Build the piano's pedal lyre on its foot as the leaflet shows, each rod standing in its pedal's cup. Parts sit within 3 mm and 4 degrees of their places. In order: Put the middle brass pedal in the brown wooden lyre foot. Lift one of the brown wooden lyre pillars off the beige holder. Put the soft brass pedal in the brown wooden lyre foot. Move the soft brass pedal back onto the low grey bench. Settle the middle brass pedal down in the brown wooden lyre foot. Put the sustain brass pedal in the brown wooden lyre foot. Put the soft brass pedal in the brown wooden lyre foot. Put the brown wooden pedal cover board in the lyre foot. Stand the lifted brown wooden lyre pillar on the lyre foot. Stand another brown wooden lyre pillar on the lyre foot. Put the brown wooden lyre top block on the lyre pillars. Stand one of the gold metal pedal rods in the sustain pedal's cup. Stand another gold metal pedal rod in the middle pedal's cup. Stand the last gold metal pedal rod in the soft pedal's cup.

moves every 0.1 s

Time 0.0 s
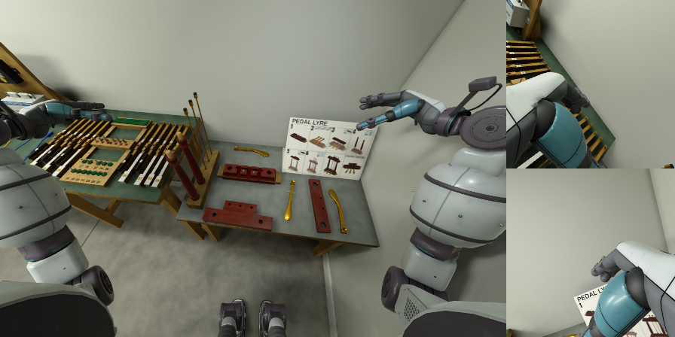C553 R582579366422551536545505589119t521486652i530630654m506630655e602642253 L372583375571542556568477430119t521513652i530370654m506370654e383639253

hold
B500501500
B500504501
B499508502
B499513504
B498517505
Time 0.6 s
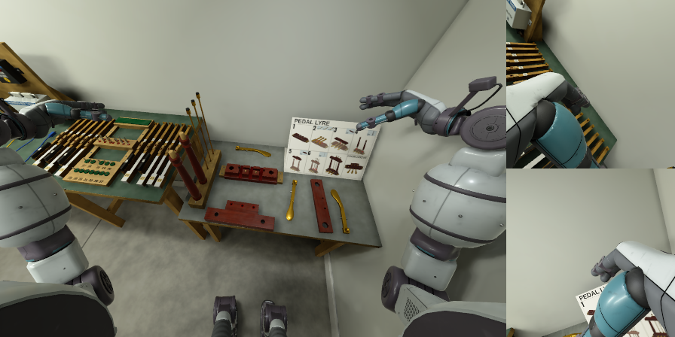C553 R582579366422551536545505589119t521486652i530630654m506630655e601642253 L372583374571542556568477430119t521513652i530370654m506370654e382639253

B498521506
B498524506
B498527507
B497530508
B497533509
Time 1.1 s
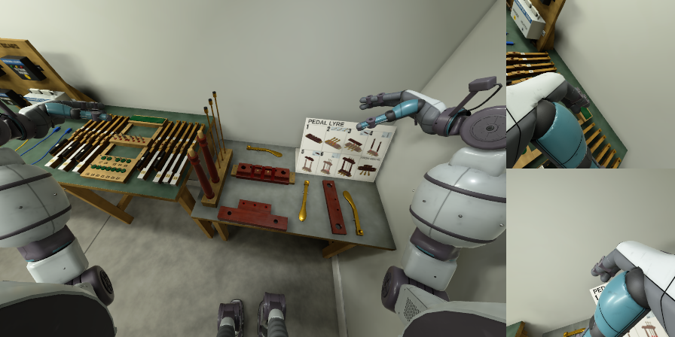C553 R582579366422551536545505589119t521486652i530630654m506630655e600642253 L372583374571542556568477430119t521513652i530370654m506370654e381639252

B497535510
B497537510
B496538511
B496539511
B496540511
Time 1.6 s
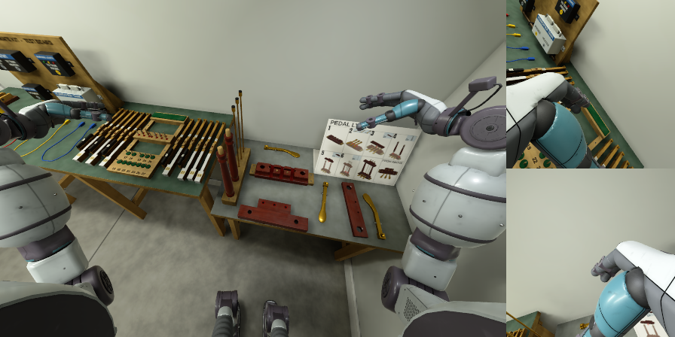C553 R582579366422551536545505589119t521486652i530630654m506630655e602642252 L372583374571542556568477430119t521513652i530370654m506370654e383639253

B497540511
B497540511
B496539511
B496537510
B497535510
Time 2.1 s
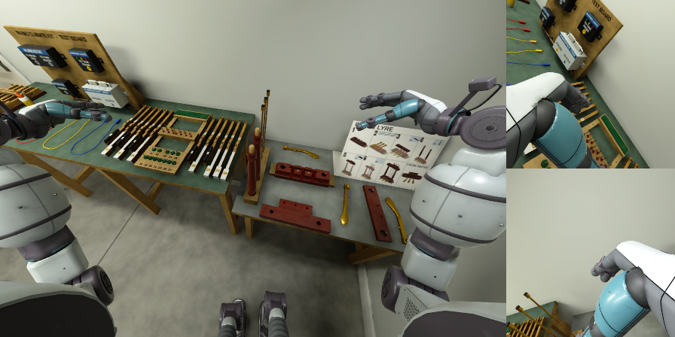C553 R583579366422551536545505589119t521486652i530630654m506630655e603642252 L372584374571542556568477430119t521513652i530370654m506370654e383639253

B497533509
B497531508
B498528507
B498524507
B498521506
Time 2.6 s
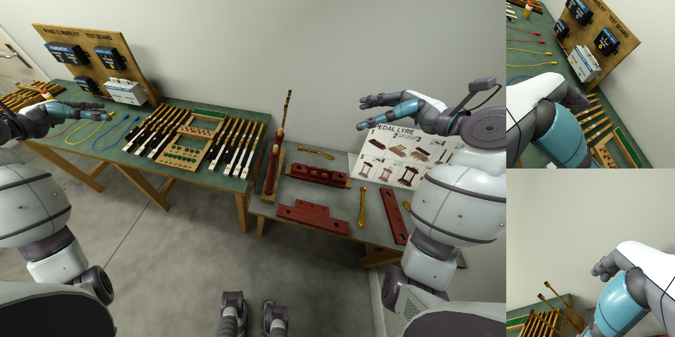C553 R583579366422551536545505589119t521486652i530630654m506630655e602642253 L372583375571542556568477430119t521513652i530370654m506370654e382639253

B498517505
B499513504
B499509503
B500505501
hold
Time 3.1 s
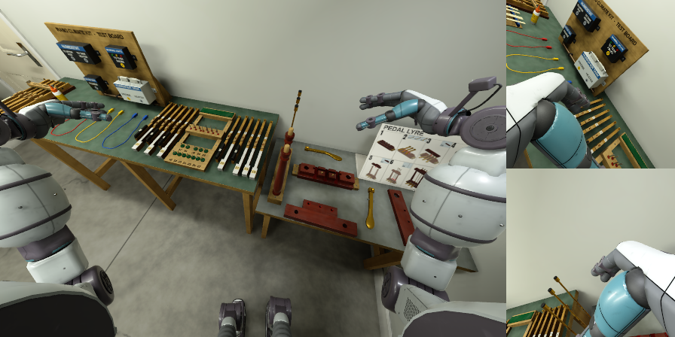C553 R583579366422551536545505589119t521486652i530630654m506630655e603642253 L372584375572542556568477430119t521513652i530370654m506370654e383639253

hold
hold
hold
hold
hold
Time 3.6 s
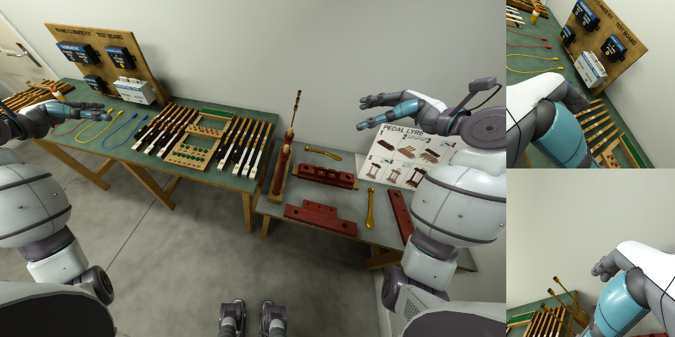C553 R582579366422551536545505589119t521486652i530630654m506630655e602642253 L372583375571542556568477430119t521513652i530370654m506370654e383639253

Rt522511503i501509497m500504500
Rt559547496i503525488m500520496
Rt574584475i505534479m500538488
Rt548608450i507539469m501548477
Rt497600443i505525478m501533481
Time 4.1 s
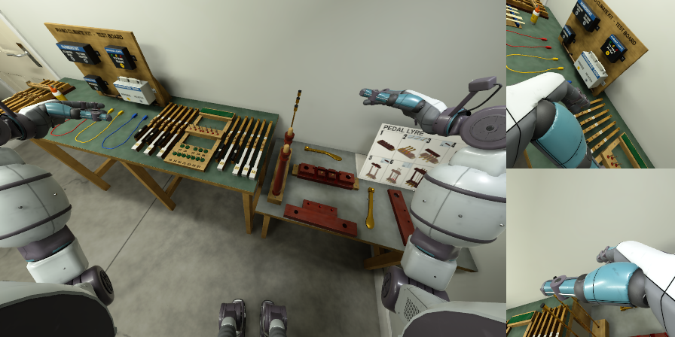C553 R582579366422551536545505589094t592544641i534657639m506659648e602642253 L372583375571542556568477430119t521513652i530370654m506370654e383639253

Rt474564461m501520485
Rt481525485m500507493
Rt491505499i501495505m500494505
Rt495491512i502489511m500435527
Rt485483519i503472522m501378500
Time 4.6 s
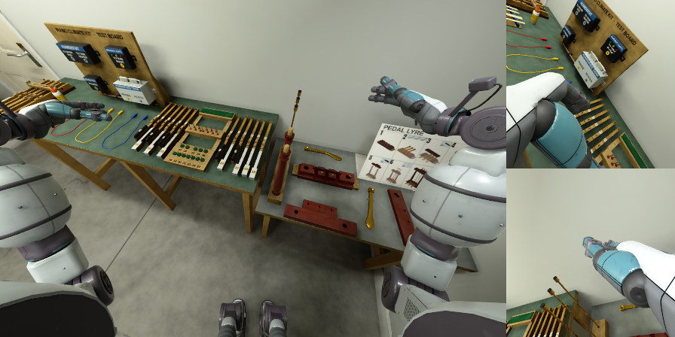C553 R582579366422551536545505589028t575622598i538671626m507670642e602642253 L372583375571542556568477430119t521513652i530370654m506370654e383639253

Rt474476519i502469522m501379450
Rt475481511i501475515m500428430
Rt483489504i500485508
Rt493496499
Rt497497502m500500492
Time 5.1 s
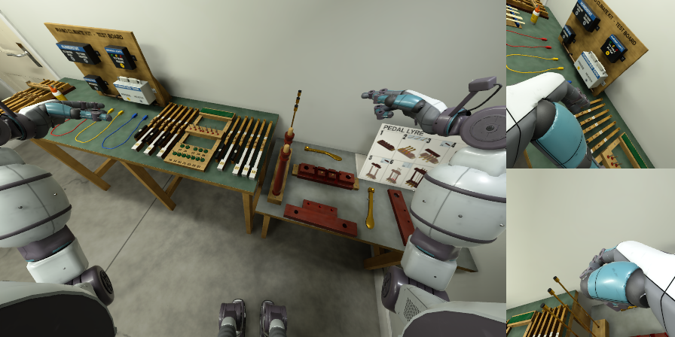C553 R582579366422551536545505589000t546598616i540637649m508549586e602642253 L372583375571542556568477430119t521513652i530370654m506370654e383639253

R500501501t499497501m500501494
R501508504499500499500
R502517508498501497500m500501498
R504528513496502495500
R505535517494503492500
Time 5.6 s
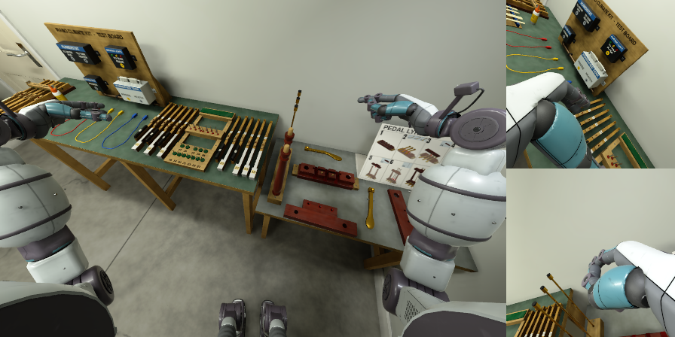C553 R583585369425555535546506589000t545595617i540636650m508550580e603642251 L372583375571542556568477430119t521513652i530370654m506370654e383639253

R505542521492503490500
R505544522491504488500
R505546523490504486500e506495505
R505545524490505485500
R504545525490505484500
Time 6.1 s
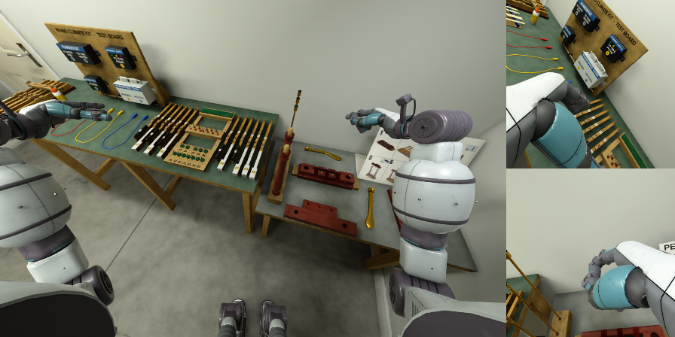C553 R587609380441575528553510584000t545595617i540636650m508550580e606640253 L372583375571542556568477430119t521513652i530370654m506370654e383639253

R503545525491505484500
R503545526491505484500
R504546526492505485500
R504546526492505485500
R503546526493505485500
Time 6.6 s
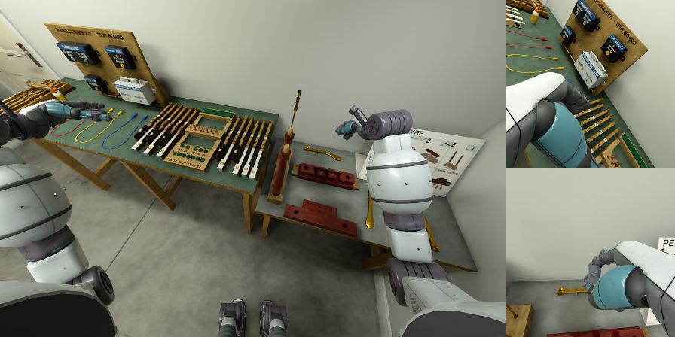C553 R590634393465592518562508578000t545595617i540636650m508550580e606637261 L372584375571542556568477431119t521513652i530370654m506370654e383639253

R502546526494505485500
R502547525494504486500
R502547525495504487500
R502547525495505487500
R502549523496505488500e485499519
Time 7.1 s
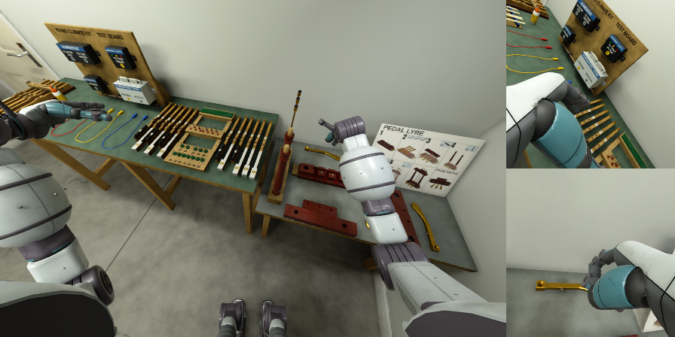C553 R593656405487599510568502573000t545595617i540636650m508550580e600636271 L372583375571542556568477431119t521513652i530370654m506370654e383639253

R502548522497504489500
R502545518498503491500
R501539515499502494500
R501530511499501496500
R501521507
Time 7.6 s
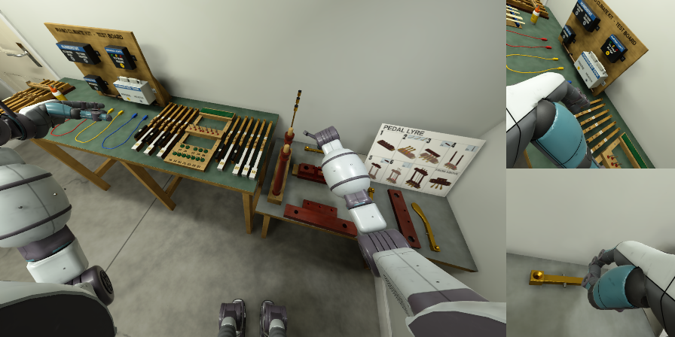C553 R595681414504600503572495569000t545595617i540636650m508550580e592636279 L372583375571542556568477431119t521513652i530370654m506370654e383639253

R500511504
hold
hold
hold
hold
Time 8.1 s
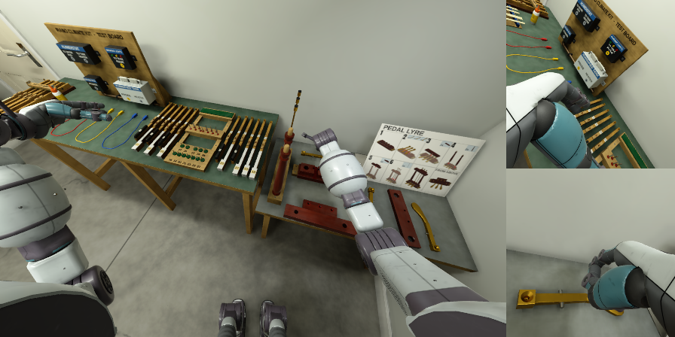C553 R595683415504600503572495569000t545595617i540636650m508550580e591636280 L372583375571542556568477430119t521513652i530370654m506370654e383639253

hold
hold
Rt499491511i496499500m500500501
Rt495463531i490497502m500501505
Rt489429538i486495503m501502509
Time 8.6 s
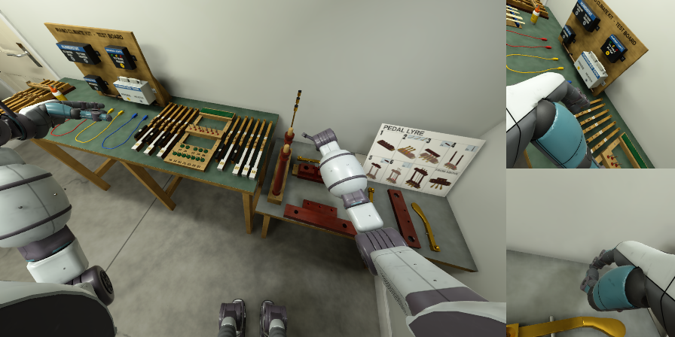C553 R595683415504600503572495569000t544591623i538636650m508550580e591636280 L372583375571542556568477430119t521513652i530370654m506370654e383639253

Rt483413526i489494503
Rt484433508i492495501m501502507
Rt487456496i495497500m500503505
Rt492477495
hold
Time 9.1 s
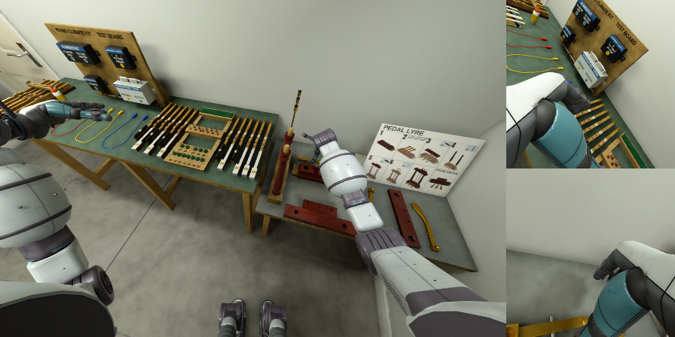C553 R595683415504600503572495569074t524495654i523625654m509553592e591636280 L372583375571542556568477430119t521513652i530370654m506370654e383639253

hold
R505497493500498498500t499504501i499498500
R510493487501495497500t500509501i499494500
R515487483502491495500t500512501i499492500
R518482484502488494500t500512500i500494498e534495477
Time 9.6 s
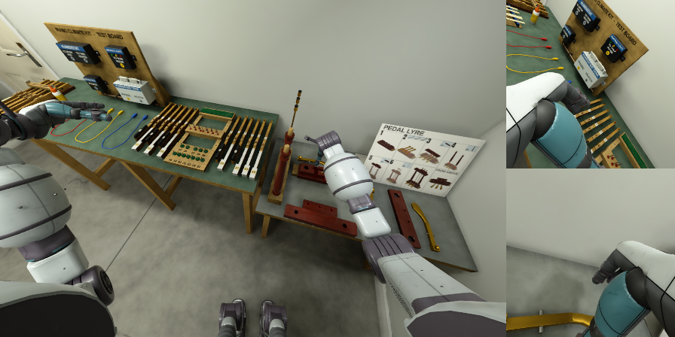C553 R599680411508600505567491574069t522495653i521616657m508554593e597636274 L372584375571542556568477430119t521513652i530370654m506370654e383639253

R518478487502485493500t500511500
R517478489502484493500t500511500i500496499
R515480489502483492500t500510499i500494500
R515482488502483492500t501510495i500491497
R515483487502483492500t502511487i501489491
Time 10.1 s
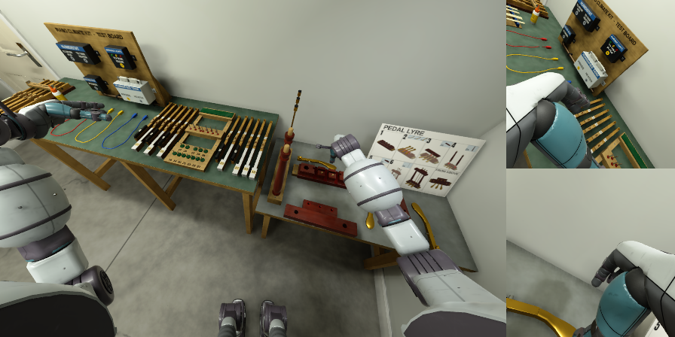C553 R608669405520597513541480589047t522512652i522606654m508554593e616631262 L372583374571542556568477430119t521513652i530370654m506370654e383639253

R515485486502484492500t502511482i502490486
R514488485502484492500t502507485i503491484
R513491484502483492500t501507491i502491489
R514493482502483492500t500507497i501491495
R514495480501483492500t499504499i500497499
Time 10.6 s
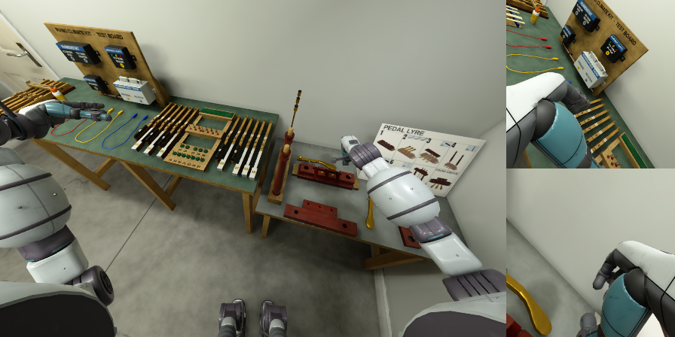C553 R615663397530592524509472596025t524527633i525589635m508554593e633620249 L372583374571542556568477430119t521513652i530370654m506370654e383639253

R514497478501484492500t500503500i501497500
R514498476501484493500t500504500i500497500
R514501474501483493500t501500500i501494499m500500499
R514502473501483492500t500499500i500499500m500500501e532458475
R514504471500483492500t500501500i500499500m500500501e530456477
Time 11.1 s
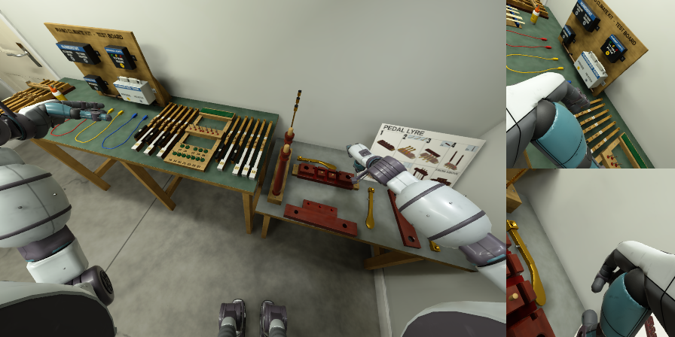C553 R622662385535587536476472593019t524529633i526583635m508554592e649603235 L372583374571542556568477430119t521513652i530370654m506370654e383639253

R515505469500484492500t500503499i500497499m500500499e527456478
R514508466500484493500t500507498i501492497m500500496e524457478
R515509465500483492500t500501500i500501500m500500499e521457479
R516510464499483492500t500500501m500500502e518458481
R516512463499483493500i499505502m500500502e514461482
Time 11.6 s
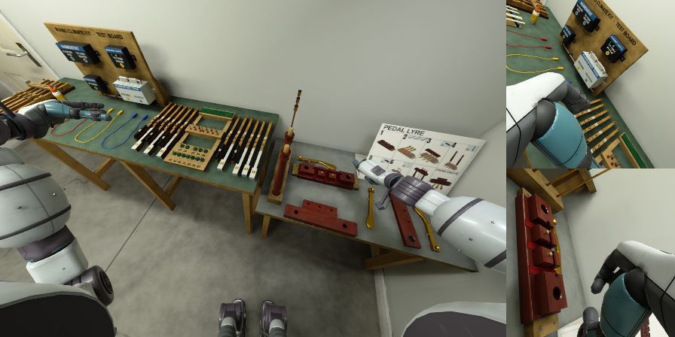C553 R630665368536581546445478581015t524533633i526582634m509554592e661581223 L372583374571542556568477430119t521513652i530370654m506370654e383639253

R515513463499484493500m500500501e511466483
R514513464499486493500e508472484
R513516464499486494500e505480484
R514516465499486494500
R514519466499486494500
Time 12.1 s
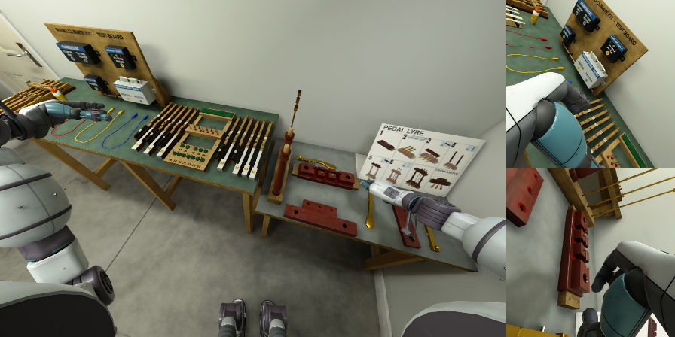C553 R636672350531578555423487563016t524533633i525584635m509554593e664569214 L372583375571542556568477430119t521513652i530370654m506370654e383639253

R513521470499486494500
R510522477499488495500
R507520487500491496500
R504516494500494497500
R502508499
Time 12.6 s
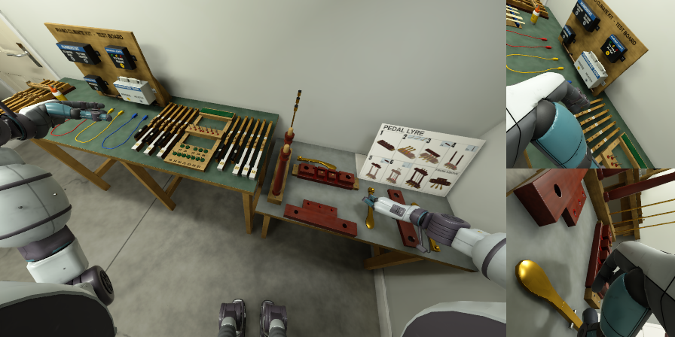C553 R641682340527575560412494546016t524533633i525584635m509554593e664569211 L372583375571542556568477430119t521513652i530370654m506370654e383639253

R500502500
hold
hold
R502507500
R503515500499501501500
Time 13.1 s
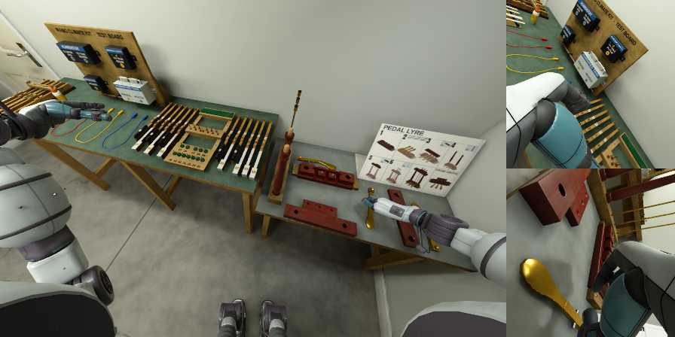C553 R641684340527575560411495546016t524533633i525584635m509554593e664570211 L372583375571542556568477430119t521513652i530370654m506370654e383639253

R504520500499502501500
R504519501
R502518501499501500500
R501516502
R501513503
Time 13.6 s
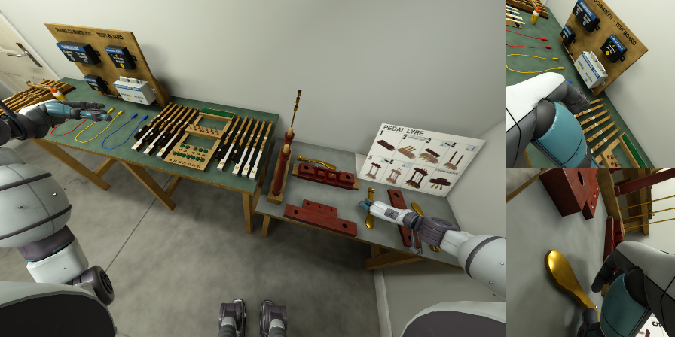C553 R642693340527576558412495548016t524533633i525584635m509554593e661578213 L372583375571542556568477430119t521513652i530370654m506370654e383639253

R501511502
R500506501
hold
hold
hold
Rt501501501i500498500
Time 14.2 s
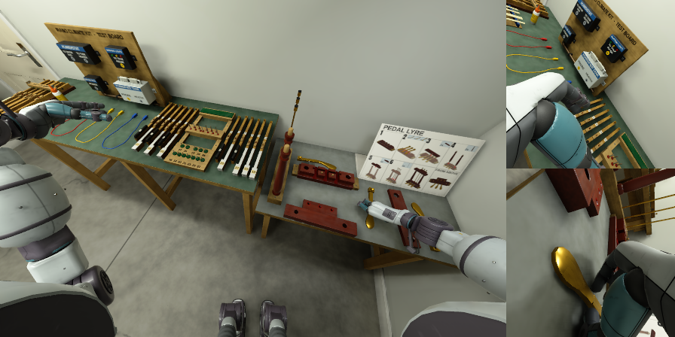C553 R643696341527577558413495548015t523533632i525584635m509554593e661580214 L372584375571542556568477430119t521513652i530370654m506370654e383639253

Rt501504501i500495500
hold
Ri501495500
Ri501495500
Rt501502500i500495500
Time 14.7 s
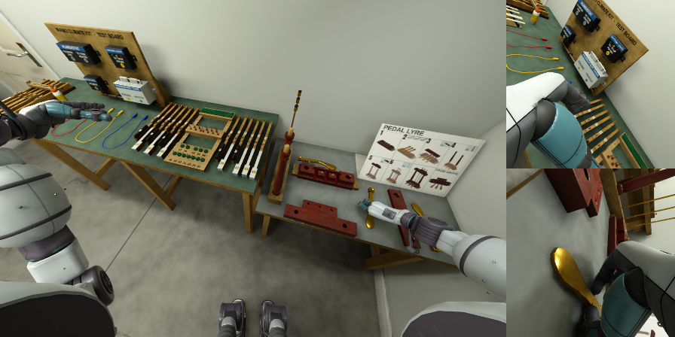C553 R643696341527577558413494548009t523537633i526579635m509554593e661580214 L372584375571542556568477430119t521513652i530370654m506370654e383639253

Ri500495500
Rt501502500i501495500
Rt501498500i501495500
Ri501495500
Ri501495500
Ri501495500
Ri500495500
Ri500495500
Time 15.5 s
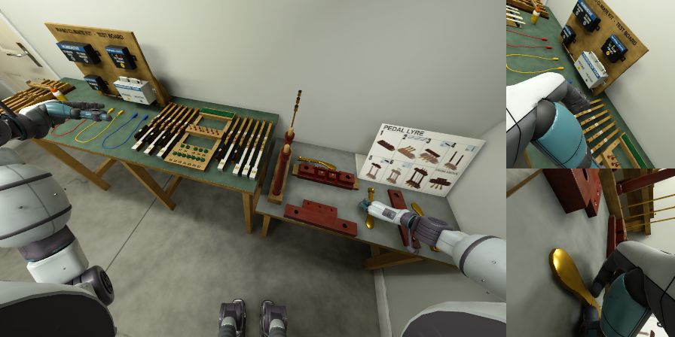C553 R642695341527577558413494548006t524536633i527571636m509554593e661580214 L372584375571542556568477430119t521513652i530370654m506370654e383639253

Ri500495500
Rt500501500i500499499
Rt501506498i501495497m500500499
Rt501512496i502490494m500499496
Rt502515494i503485492
Rm500500496
Rm500500496
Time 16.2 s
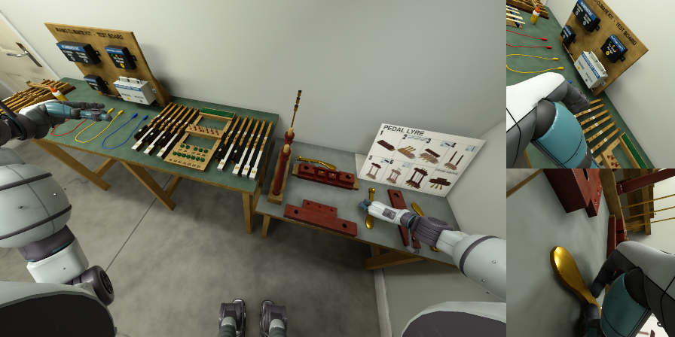C553 R642695341527577558412494548002t524539632i527571635m509554589e661580214 L372583375571542556568477430119t521513652i530370654m506370654e383639253

Rt501513495m500500496
Rm500500496
Rm500500496
R502500499501500499500
R502497499503500498500m500500496
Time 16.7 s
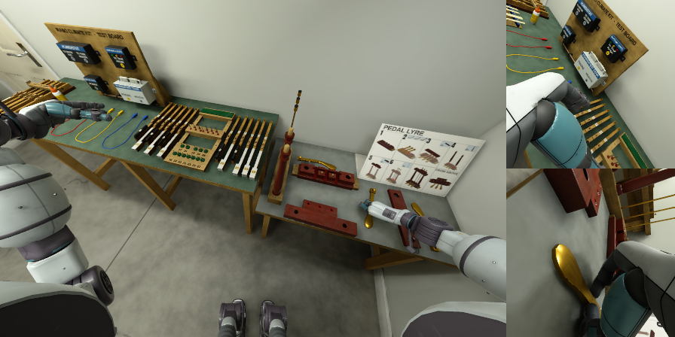C553 R642695341527577558412494548002t525540632i527571635m509554583e661580213 L372583375571542556568477430119t521513652i530370654m506370654e383639253

R501493499504500498500
R501489499504500498500t501512495i503486492m500501497
R500486500504500498500i503485492m500502498
R499485500503500498500t501513494i502485491
R498482501
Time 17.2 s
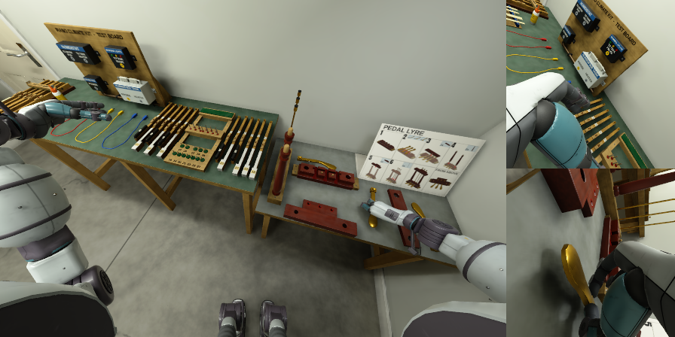C553 R643690341529572563412494548003t525540633i530570636m509556578e659581207 L372583374571542556568477430119t521513652i530370654m506370654e383639253

R496479505501499500500
R491477511501498500500
R486476518501497500500
R482478524501496500500
R479483527501496501500
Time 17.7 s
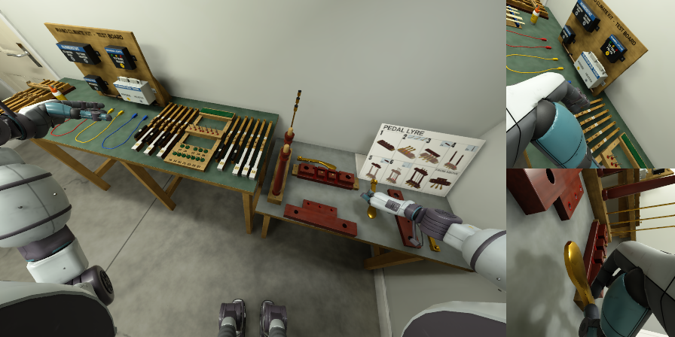C553 R637679348527570566410493544003t525539633i527570636m509556578e663574213 L372583375571542556568477430119t521513652i530370654m506370654e383639253

R479487527501496500500
R480489524500497500500
R480491522500497500500
R479493520
R479494519500498500500
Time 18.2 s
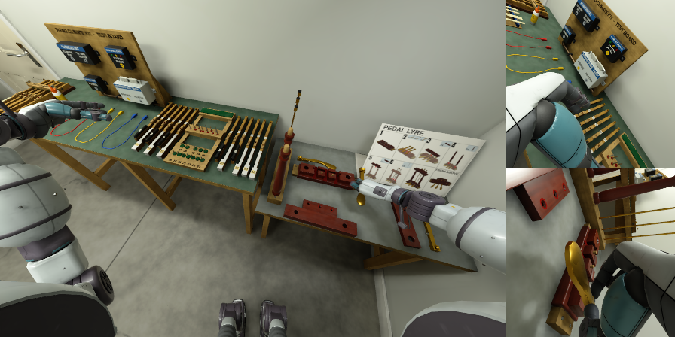C553 R626674361524570568408493539003t525539633i527570636m509556578e664573226 L372583375571542556568477430119t521513652i530370654m506370654e383639253

R478494517500498500500
R477494517
R476495515500498500500
R474495514
R473496513
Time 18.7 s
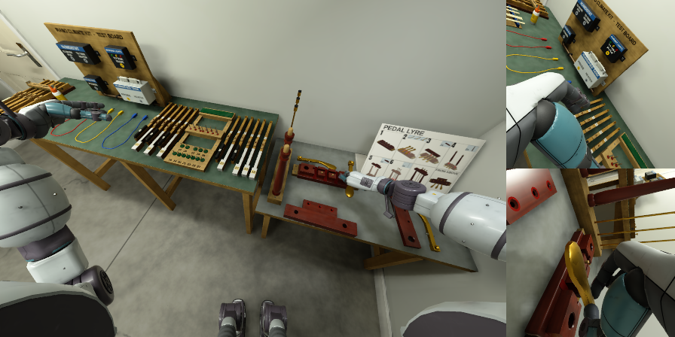C553 R616672369522569569407493537003t525539633i527570636m509556578e663572237 L372583375571542556568477431119t521513652i530370654m506370654e383639253

R472496512
R469498512499500500500
R465501510
R467505508
R475510504499500500500
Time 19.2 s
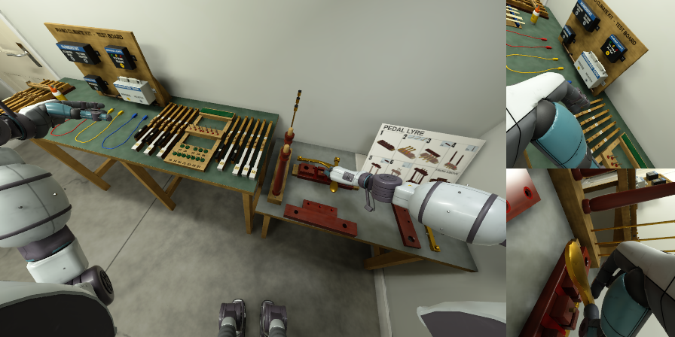C553 R598673376522570568407493537003t525539633i527570636m509556578e661573249 L372583374571542556568477431119t521513652i530370654m506370654e383639253

R485512502
R493512500
R498507499
hold
hold
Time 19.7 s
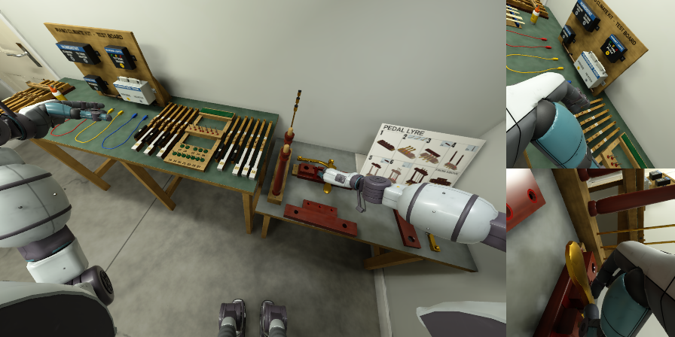C553 R594677377522570568407493537003t525539633i527570636m509556578e658578252 L372583374571542556568477430119t521513652i530370654m506370654e383639253

hold
R499501500500498500500
R498503500501496499500
R498503500502495499500
R499503500502495499500
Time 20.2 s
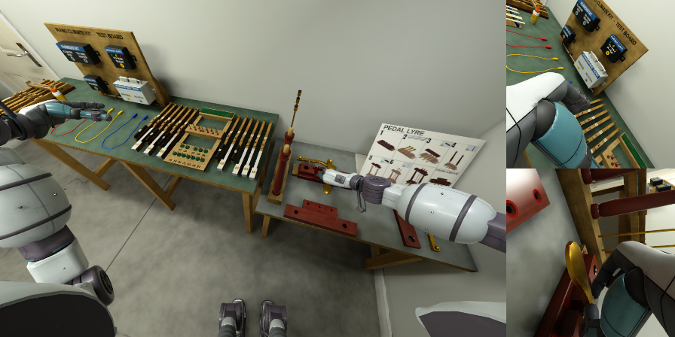C553 R593678377520570569406494533003t525539633i527570636m509556578e658579251 L372583374571542556568477430119t521513652i530370654m506370654e383639253

R499504500502495500500
R498505500502495500500
R499508499
R499508500
R499510499
